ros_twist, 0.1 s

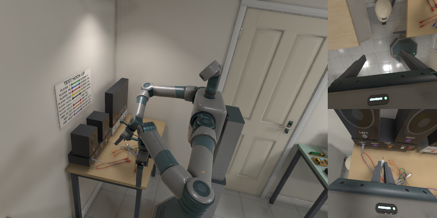R 628 -20 967, 54 -4 -84, -7 -100 0, 10. L 332 422 1175, 0 0 -100, 0 -100 0, 128. Base. Camera 209 1126 1918, 8 -88 -46, -98 -16 13

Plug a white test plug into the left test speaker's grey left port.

right_twist: {linear: {x: 0.146, y: 0.175, z: 0.014}, angular: {x: -0.06, y: 0.00, z: 0.19}}
right_gripper: {position: 0.000}
left_twist: {linear: {x: 0.000, y: 0.000, z: 0.000}, angular: {x: 0.00, y: 0.00, z: 0.00}}
left_gripper: {position: 0.128}
cmd_vel: {linear: {x: 0.000, y: 0.000}, angular: {z: 0.00}}
